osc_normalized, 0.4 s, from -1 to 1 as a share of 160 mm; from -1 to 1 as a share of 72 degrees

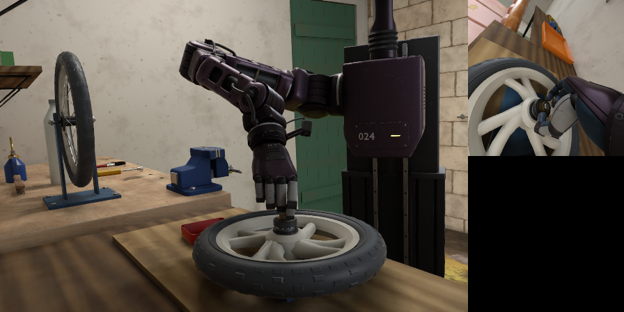R 501 -93 105, -1 -1 -100, 84 55 -1, 14, tips 14 20 90, 14 58 92, 5 36 62, -9 34 55, -18 33 48. Base. Camera 1036 119 278, -87 -48 -12, -48 88 -6

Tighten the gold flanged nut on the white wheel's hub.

[0.008, 0.006, 0.002, -0.001, -0.007, 0.410, 0.64, 0.000, 0.000, 0.000, 0.000, 0.000, 0.000, 0.000, 0.000, 0.000, 0.000, 0.000, 0.000, 0.001, -0.001, 0.008, 0.000, 0.000, 0.000]
